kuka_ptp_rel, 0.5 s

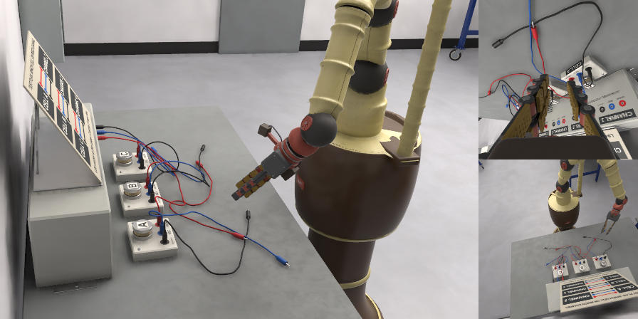R joints -49 16 31 97 -53 50 -45, 508 286 1010, 45 -41 -79, 71 70 4, 29. Torso joints 277. Base. Camera 922 1387 1736, -30 -83 -48, -95 30 8

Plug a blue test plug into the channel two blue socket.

PTP_REL {A1 1.74, A2 0.44, A3 -1.60, A4 2.40, A5 27.56, A6 -11.09, A7 -14.09}
